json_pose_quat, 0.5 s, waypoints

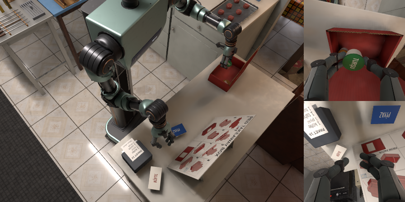R 397 -253 1032, 29 -12 -95, 49 87 4, 25, tips 0 -22 146, 12 21 147, -12 21 147. L 437 413 973, 21 -2 -98, 11 99 0, 38, tips 0 27 145, 12 -27 146, -12 -28 146. Base. Camera 524 -567 2024, -27 41 -87, 83 56 1
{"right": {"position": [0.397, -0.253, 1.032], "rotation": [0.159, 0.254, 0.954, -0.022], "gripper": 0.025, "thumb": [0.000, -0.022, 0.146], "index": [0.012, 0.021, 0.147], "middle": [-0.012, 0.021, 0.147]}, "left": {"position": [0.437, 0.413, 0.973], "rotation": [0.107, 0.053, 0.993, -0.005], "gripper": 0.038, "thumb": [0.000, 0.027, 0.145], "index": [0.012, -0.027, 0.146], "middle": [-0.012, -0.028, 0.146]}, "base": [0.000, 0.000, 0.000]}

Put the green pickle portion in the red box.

{"right": {"position": [0.398, -0.252, 1.032], "rotation": [0.159, 0.254, 0.954, -0.023]}, "left": {"position": [0.430, 0.405, 0.911], "rotation": [0.106, 0.053, 0.993, -0.007], "gripper": 0.023, "thumb": [0.000, 0.014, 0.142], "index": [0.012, -0.017, 0.144], "middle": [-0.012, -0.017, 0.144]}}
